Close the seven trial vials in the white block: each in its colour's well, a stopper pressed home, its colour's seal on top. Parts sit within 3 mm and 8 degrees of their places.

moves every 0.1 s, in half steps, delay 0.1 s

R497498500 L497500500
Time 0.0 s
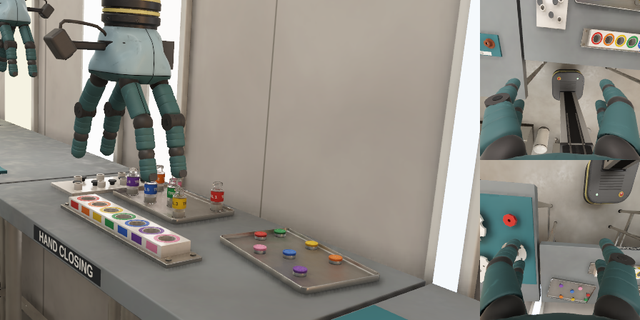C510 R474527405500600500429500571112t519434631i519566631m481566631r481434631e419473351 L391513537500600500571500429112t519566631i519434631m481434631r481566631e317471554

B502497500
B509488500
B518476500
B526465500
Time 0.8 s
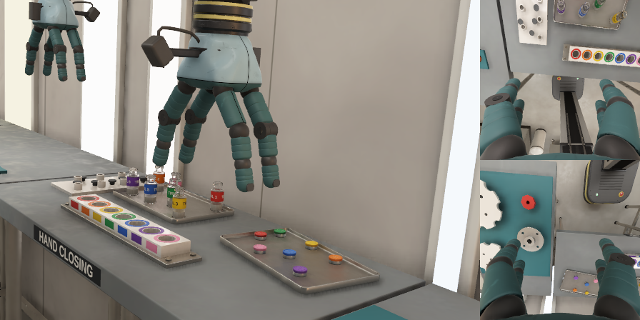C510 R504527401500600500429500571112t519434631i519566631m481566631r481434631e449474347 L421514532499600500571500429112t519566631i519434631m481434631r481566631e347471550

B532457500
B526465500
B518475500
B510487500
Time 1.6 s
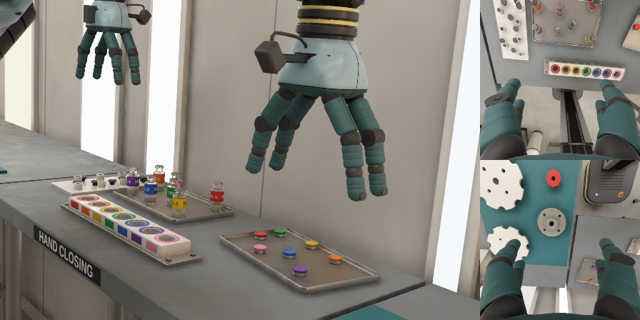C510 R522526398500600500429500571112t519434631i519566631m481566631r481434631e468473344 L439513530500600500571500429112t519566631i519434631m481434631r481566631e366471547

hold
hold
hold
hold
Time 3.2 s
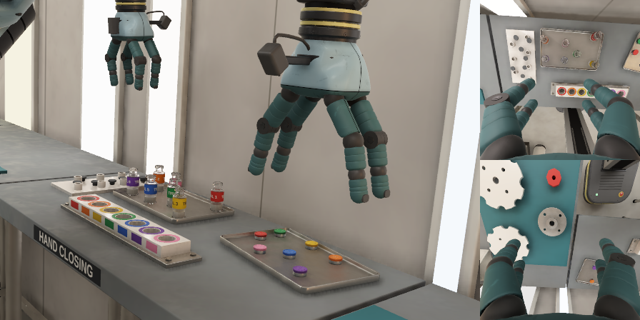C510 R523527398500600500429500571112t519434631i519566631m481566631r481434631e468473344 L451519553509599507568499426064t519539631i519459631m481459631r481541631e371475547

L543578607515508486500t500488500i500511500m500511500r500489500
L539586601515508484500t500489500i500512500m500512500r500488500
L537596595515506484500t500494500i500511500m500511500r500489500
L531606583515506484500t500496500i500506500m500506500r500494500
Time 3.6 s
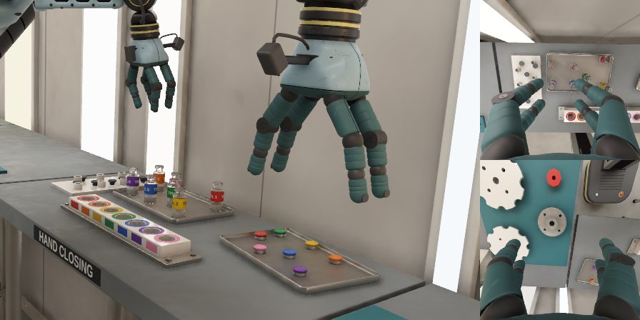C510 R523527398500600500429500571112t519434631i519566631m481566631r481434631e468473344 L459532569516598513564500424038t519526631i519472632m481472632r481528632e374482547

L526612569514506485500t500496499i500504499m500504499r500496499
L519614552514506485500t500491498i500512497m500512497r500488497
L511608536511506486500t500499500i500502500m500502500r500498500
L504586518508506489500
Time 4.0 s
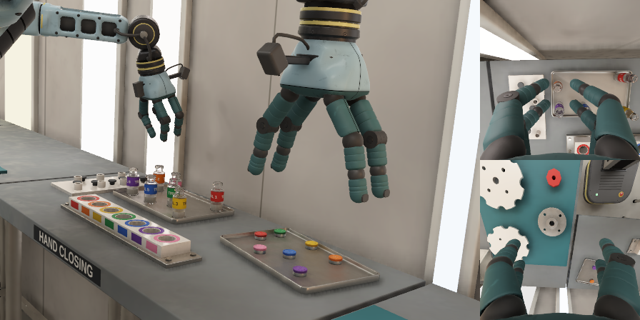C510 R523527398500600500429500571112t519434631i519566631m481566631r481434631e468473344 L463549579524595519562500422024t519520630i519480630m481480630r481520630e376491548

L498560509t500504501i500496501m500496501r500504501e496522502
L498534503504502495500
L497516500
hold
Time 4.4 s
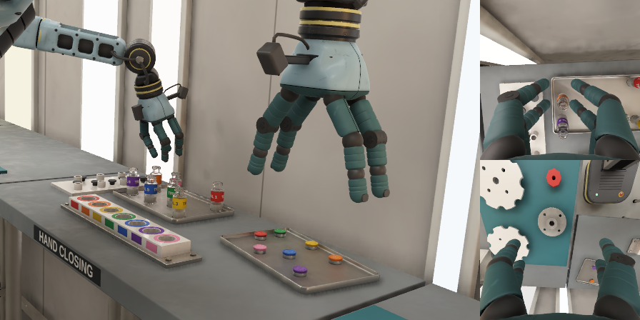C510 R523527398500600500429500571112t519434631i519566631m481566631r481434631e468473344 L463557580527594521561500420031t519524631i519476631m481476631r481524631e375493548

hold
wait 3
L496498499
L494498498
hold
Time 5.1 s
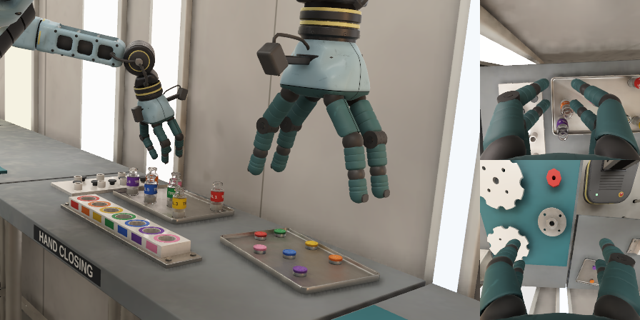C510 R523527398500600500429500571112t519434631i519566631m481566631r481434631e468473344 L463557580527594521561500421031t519524631i519476631m481476631r481524631e375493548

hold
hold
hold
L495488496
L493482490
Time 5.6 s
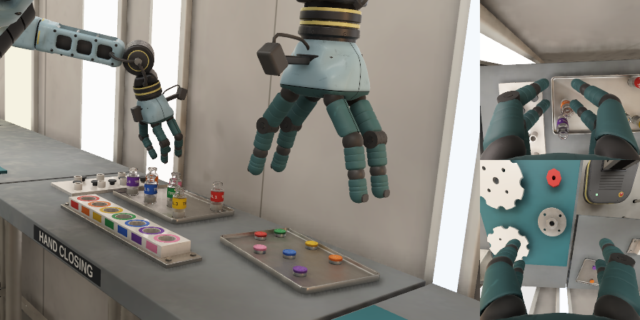C510 R523527398500600500429500571112t519434631i519566631m481566631r481434631e468473344 L463557580527594521561500421031t519524631i519476631m481476631r481524631e375493548

L486486472
L481496458
L481510461
L487516473
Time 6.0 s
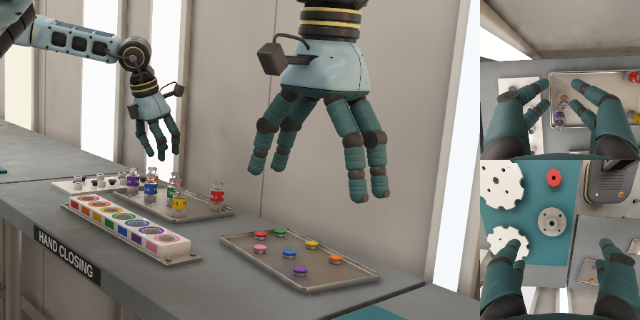C510 R523527398500600500429500571112t519434631i519566631m481566631r481434631e468473344 L461556575527594521561500421031t519524631i519476631m481476631r481524631e371492549

L492514487
hold
hold
L497500500
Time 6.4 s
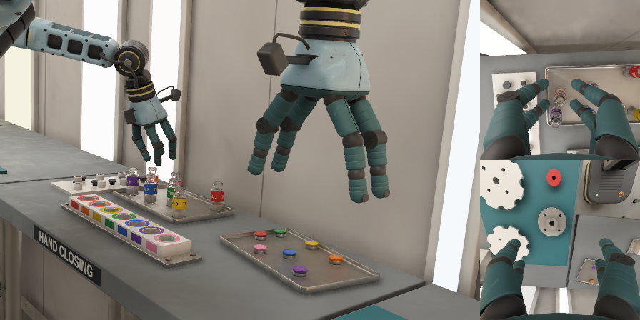C510 R523527398500600500429500571112t519434631i519566631m481566631r481434631e468473344 L460558573527594521561500421031t519524631i519476631m481476631r481524631e371492549

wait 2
L500508500
L500518500
L500526500
L497528500t500494500i500506500m500506500r500494500
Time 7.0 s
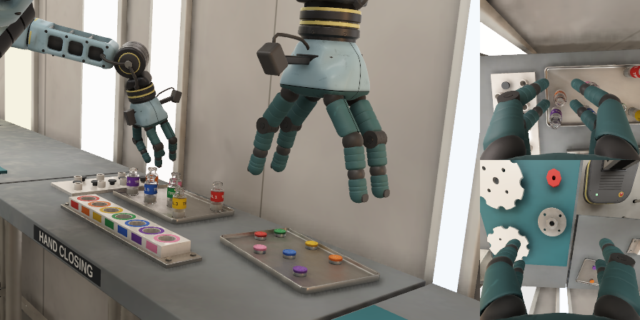C510 R523527398500600500429500571112t519434631i519566631m481566631r481434631e468473344 L461559573527594521561500421031t519524631i519476631m481476631r481524631e371494549

L497524500t500497499i500502499m500502499r500498499
L496518499t500495499i500508498m500508498r500492498
Lt500495500i500505500m500505500r500495500
Lt500496501i500504501m500504501r500497501
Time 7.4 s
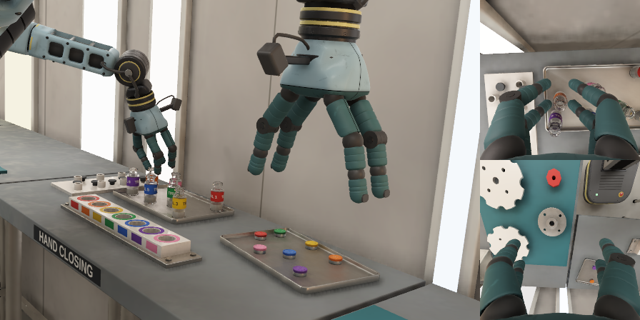C510 R523527398500600500429500571112t519434631i519566631m481566631r481434631e468473344 L461563573527594521561500421022t519519630i519481630m481481630r481519630e372495549

Lt500496501i500503501m500503501r500497501
L497500500t500496500i500504500m500499500r500501500
Lt500498499i500503499m500503499r500497499
Lt500496498i500507497m500508497r500492497
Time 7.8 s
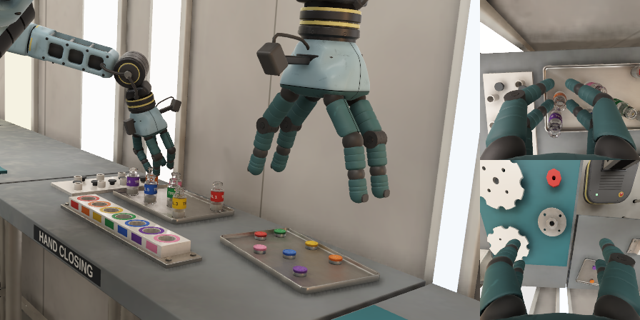C510 R523527398500600500429500571112t519434631i519566631m481566631r481434631e468473344 L461563573527594521561500421012t519514631i519486631m481483631r481517631e372495549

L497496500t500494497i500510495m500513495r500487495
L497486500t500494497i500510496m500513495r500487495
L496466495500502500500i500506497
L494438488500508500500i500503499
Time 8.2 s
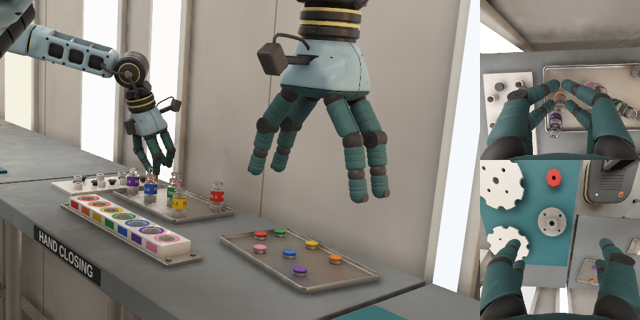C510 R523527398500600500429500571112t519434631i519566631m481566631r481434631e468473344 L461563574527594521561500421000t519508628i519494627m481485630r481516630e371494549

L486420465500514500500t500502501i500498501m500508497r500492497
L477414433500520500500t500504502i500494503m500503499r500497499
L467426401500524500500t500504502
L456448378500526500500t500499500i500499500m500508497r500492497
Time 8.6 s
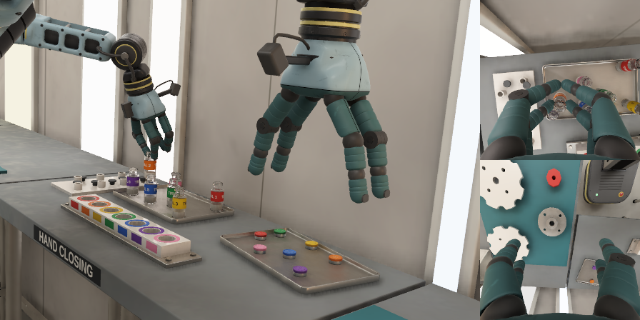C510 R523527398500600500429500571112t519434631i519566631m481566631r481434631e468473344 L459551567529594519555500416003t519511629i519492629m481484631r481516630e366489551

L451472364499528502500t500496498i500506497m500513495r500487495e455478507
L450496359497528500500r500488496e465484504
L450514356497528500500m500512496r500488496e476492502
L449528357499526502500i500502499e486504502
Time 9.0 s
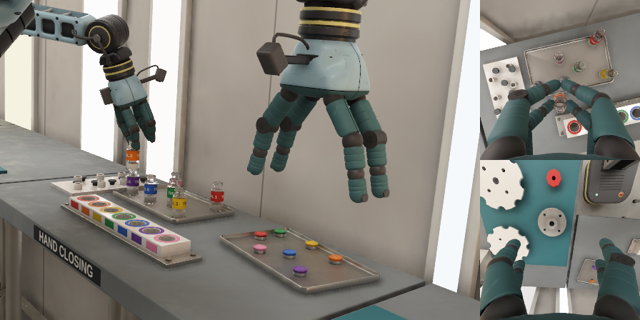C510 R523527398500600500429500571112t519434631i519566631m481566631r481434631e468474344 L452546546532594515542500409000t519508628i519494627m481485630r481515630e359486552

L453536368499526502500t500502501i500498501m500508498r500492498e496512502
L459544387499522502500t500504502i500494503m500503499r500497499e500516503
L469542417497518500500t500503501i500496502m500505498r500495498e504516501
L480536450t500498499i500502499m500511496r500489496
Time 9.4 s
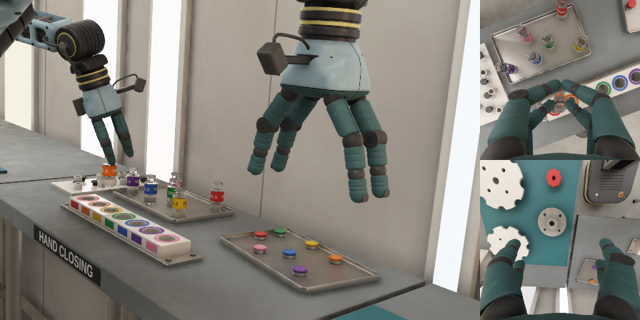C510 R523527398500600500429500571112t519434631i519566631m481566631r481434631e468473344 L445552526533594511529501404003t519511629i519491629m481484631r481516631e359488552

L491522476t500496498i500506497m500512495r500488495
L494512491
hold
Lt500499500
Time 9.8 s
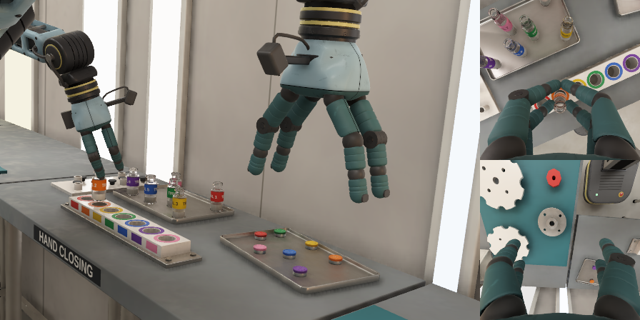C510 R523527398500600500429500571112t519434631i519566631m481566631r481434631e468474344 L444556522533594509526500403000t519508628i519494627m481485630r481515630e359489552

Lt500501501i500498501m500508498r500492498
Lt500504502i500494502m500503499r500497499
Lt500502501i500496502m500506498r500494498
Lt500498499i500502499m500511496r500489496
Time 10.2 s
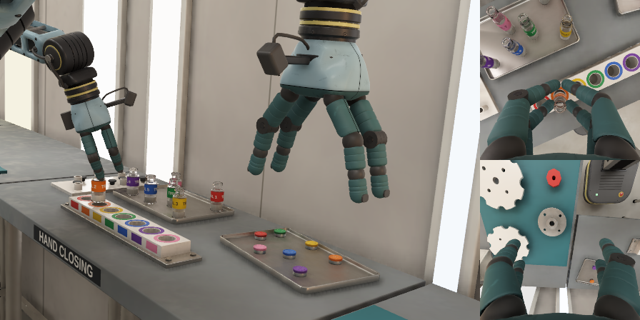C510 R523527398500600500429500571112t519434631i519566631m481566631r481434631e468474344 L444556522533594509526500403004t519511630i519491628m481484631r481516631e359489552

Lt500496498i500506497m500512495r500488495
Li500505498
L497500500r500488496
L499502502t500499500
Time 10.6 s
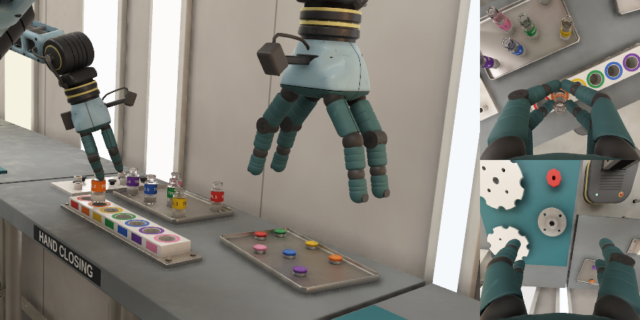C510 R523527398500600500429500571112t519434631i519566631m481566631r481434631e468474344 L444556522533594509526500403000t519508628i519494627m481485630r481515630e359489552

L500508503t500503501i500496501m500505498r500495498
L502516501t500505502i500494502m500503499r500497499
L500524500t500502501i500497501m500506498r500494498
L500526500t500497499i500504499m500511496r500488496
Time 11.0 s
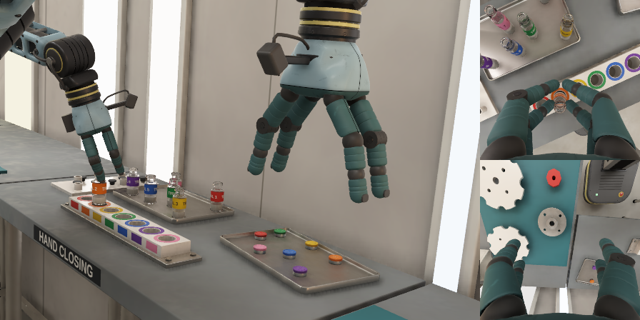C510 R523527398500600500429500571112t519434631i519566631m481566631r481434631e468474344 L444558522533594509526500403005t519512630i519490628m481485630r481516631e360490552

L497526500m500512496
L497520500t500501500i500501500m500507498r500493498
L497516500t500508502i500491503m500500499r500501500
Lt500511502i500487503m500496500r500504500
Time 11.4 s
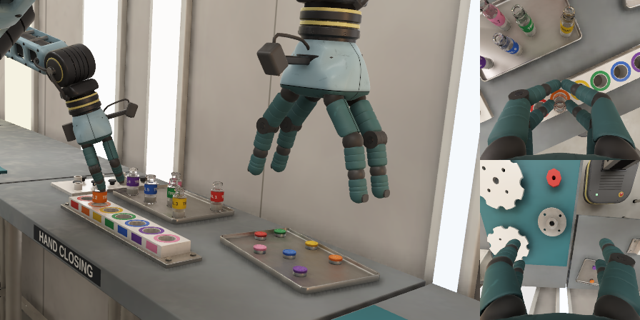C510 R523527398500600500429500571112t519434631i519566631m481566631r481434631e468474344 L445562522533594509526500403003t519511629i519492628m481484631r481516631e361492552

Lt500508502m500496501
Lm500496501r500504500
Li500497501m500498501r500502501
Lm500499500
hold
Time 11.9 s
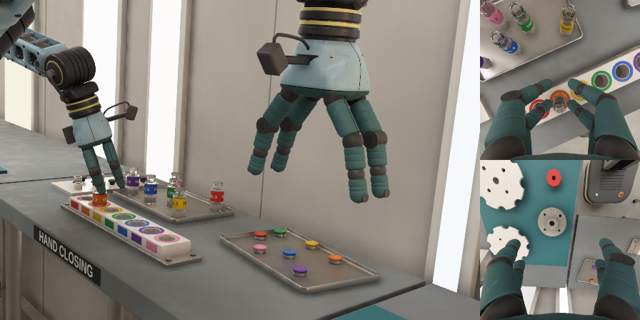C510 R523527398500600500429500571112t519434631i519566631m481566631r481434631e468474344 L445563522533594509526500403022t519519631i519481631m481480631r481520631e361492552

L496488502r500499500
L498472506t500502500i500498500m500498500r500501500
L501460528t500505500i500495500m500496500r500504500
L505452556
L510454587i500497500
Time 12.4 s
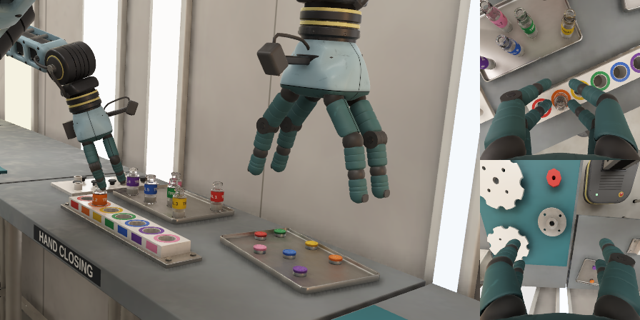C510 R523527398500600500429500571112t519434631i519566631m481566631r481434631e468474344 L445559524533594509526500403028t519522631i519478631m481478631r481522632e359490552

L512460608
L515470618
L515478624
L517488625e500496500
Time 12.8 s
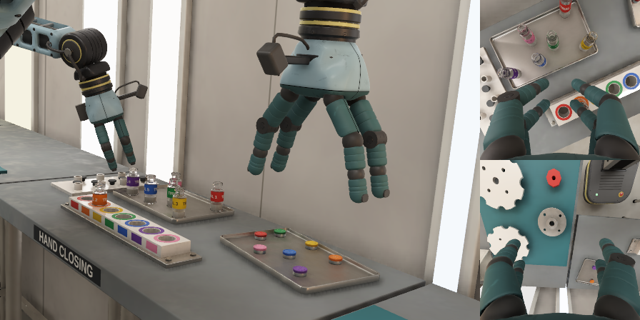C510 R523527398500600500429500571112t519434631i519566631m481566631r481434631e468474344 L447553541533594508526500403032t519524631i519476631m481476631r481524632e355489552

L517496625
L514508615
L512522601
L507530575
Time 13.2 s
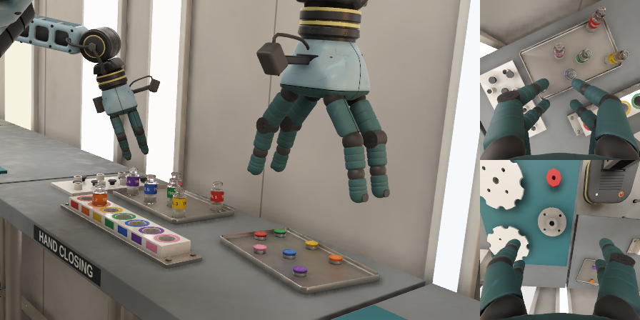C510 R523527398500600500429500571112t519434631i519566631m481566631r481434631e468473344 L450552560533594508526499403032t519524631i519476631m481476631r481524632e357490552

L502532544
L500526517
hold
L497506500
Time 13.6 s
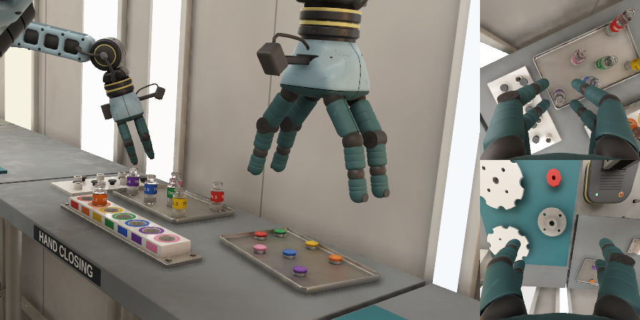C510 R523527398500600500429500571112t519434631i519566631m481566631r481434631e468473344 L451557567533594508526500403032t519524631i519476631m481476631r481524632e358492552

hold
hold
hold
L500510500
L500518500
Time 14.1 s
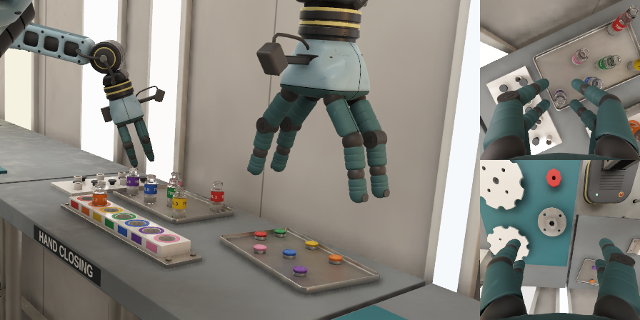C510 R523527398500600500429500571112t519434631i519566631m481566631r481434631e468473344 L451558567533594509526500403032t519524631i519476631m481476631r481524632e358492552

L500526500
L500528500t500494500i500506500m500506500r500493500
L498524499t500496499i500503499m500503499r500497499
L498518499t500495499i500508498m500508498r500491498
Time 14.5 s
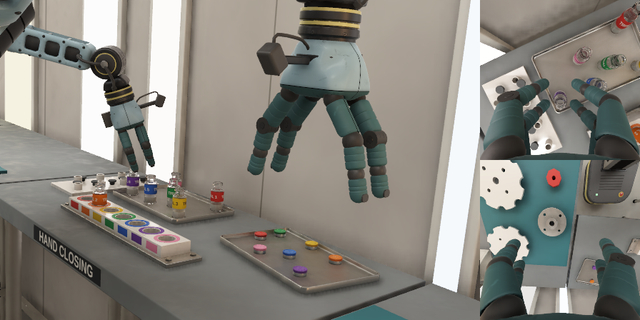C510 R523527398500600500429500571112t519434631i519566631m481566631r481434631e468473344 L452562567533594509526500403027t519522631i519478631m481478631r481522632e359494552

Lt500495500i500505500m500505500r500494500
L497504500
Lt500496501i500503501m500503501r500496501
Lt500495500i500504500m500498500r500501500
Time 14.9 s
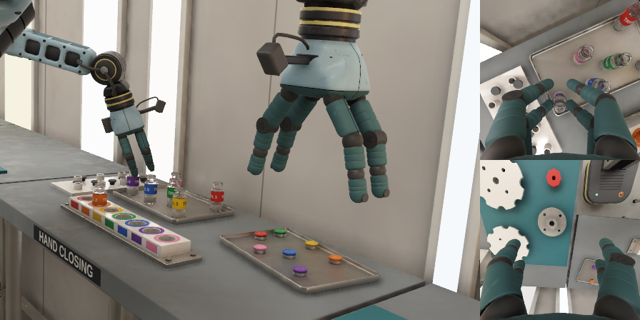C510 R523527398500600500429500571112t519434631i519566631m481566631r481434631e468473344 L452563567533594509526500403016t519516631i519484631m481483631r481516631e359495552

Lt500498499i500503499m500503499r500496498
Lt500496498i500507497m500509497r500491496
L498496499t500495497i500510495m500514495r500486494
L498488499t500495498i500509496
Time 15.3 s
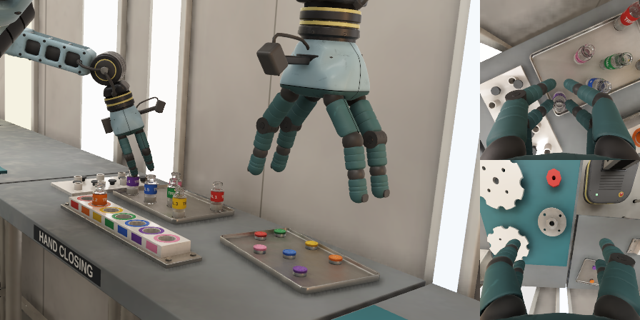C510 R523527398500600500429500571112t519434631i519566631m481566631r481434631e468473344 L452564568533594509526500403007t519512630i519489629m481484631r481515631e359495552

L499470494r500487495
L501446486
L506428465
L516422435
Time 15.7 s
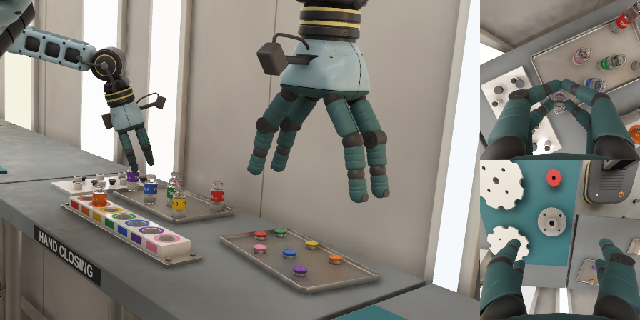C510 R523527398500600500429500571112t519434631i519566631m481566631r481434631e468473344 L452559566533594509526500403000t519509629i519495627m481484631r481514630e359492552

L525430406
L530444385e533464492
L531462374e542472491
L532478369e552474487
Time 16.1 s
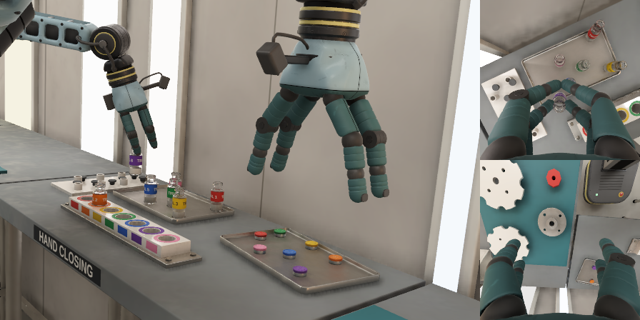C510 R523527398500600500429500571112t519434631i519566631m481566631r481434631e468473344 L456548552533594509526500403000t519509629i519495627m481484631r481514630e363487551

L532488367e559482484
L533498365e567490480
L535502366
L535508366
